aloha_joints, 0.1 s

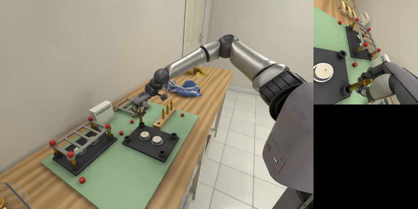R joints 129 58 35 100 -83 -28 15, 555 -229 96, 4 1 -100, 93 37 4, 5, tips 12 30 104, 21 48 106, 5 46 104, -9 36 47. Torso joints 779. Base. Camera 329 312 497, 22 -83 -51, -97 -25 -2
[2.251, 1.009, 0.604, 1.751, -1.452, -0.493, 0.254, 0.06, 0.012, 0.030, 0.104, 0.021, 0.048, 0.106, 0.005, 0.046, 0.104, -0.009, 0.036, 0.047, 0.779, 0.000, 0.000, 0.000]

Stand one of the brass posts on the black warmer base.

[2.227, 1.026, 0.626, 1.734, -1.391, -0.497, 0.195, 0.00, 0.014, 0.042, 0.100, 0.018, 0.038, 0.102, 0.004, 0.042, 0.102, -0.009, 0.036, 0.047, 0.780, 0.000, 0.000, 0.000]
